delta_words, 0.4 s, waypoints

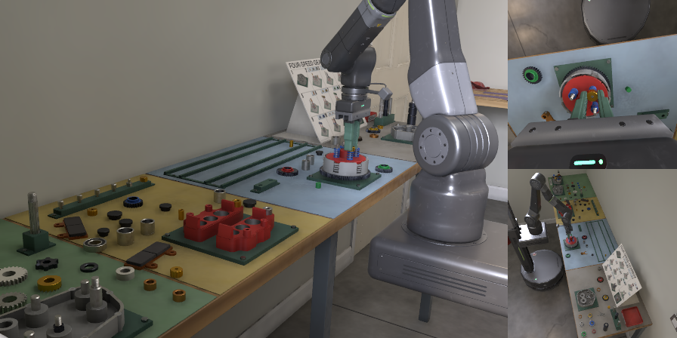R 264 333 1424, 1 100 -1, -58 0 -81, 19. Base. Camera 1283, 1 27 96, 100 -3 0

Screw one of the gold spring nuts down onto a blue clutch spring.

R near 1 cw 12 open 15 B500500500
